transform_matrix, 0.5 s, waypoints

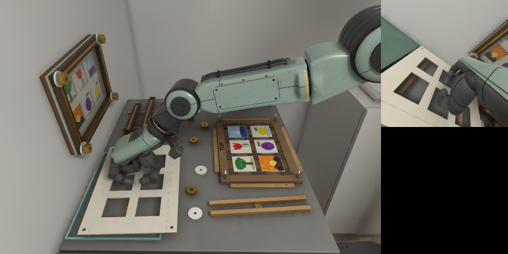R 793 -93 812, 3 0 -100, 100 -5 3, 5, tips 22 37 129, 25 71 131, 8 53 76, -13 50 68. Base. Camera 644 369 1306, 1 -81 -58, -100 1 -4
matrix: 0.048 0.998 0.034 0.793 0.999 -0.048 -0.003 -0.093 -0.001 0.034 -0.999 0.812; gripper: 0.005; thumb: 0.022 0.037 0.129; index: 0.025 0.071 0.131; middle: 0.008 0.053 0.076; ring: -0.013 0.050 0.068
base: 0.000 0.000 0.000

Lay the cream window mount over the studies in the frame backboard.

matrix: 0.048 0.998 0.034 0.738 0.999 -0.048 -0.002 -0.122 -0.001 0.034 -0.999 0.849; gripper: 0.000; thumb: 0.023 0.046 0.125; index: 0.026 0.062 0.126; middle: 0.008 0.053 0.077; ring: -0.013 0.051 0.068
